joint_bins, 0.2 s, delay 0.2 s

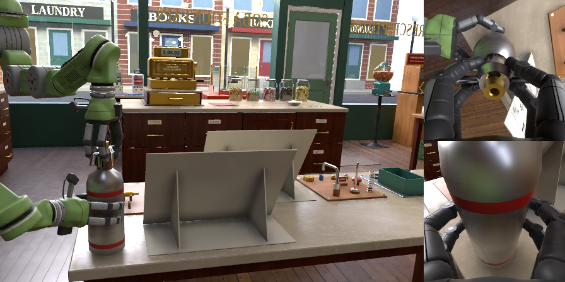R joints 38 -18 56 42 113 -117 27, 498 -221 110, 49 84 -25, 86 -50 0, 86, tips 19 -52 147, 18 50 147, -18 49 147, -18 -52 147. L joints -44 44 37 32 59 -146 -1, 502 -212 248, 0 0 -100, 24 97 0, 29, tips 19 22 145, 18 -23 146, -18 -22 145, -18 22 146. Torso joints 716. Base. Camera 737 -1151 493, 4 98 -21, 100 -3 3

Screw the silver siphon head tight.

128 128 128 128 128 128 128 144 128 128 128 128 128 128 128 128 128 128 128 128 128 132 116 140 136 119 55 29 128 128 128 128 128 128 128 128 128 128 128 128 128 128 128 128
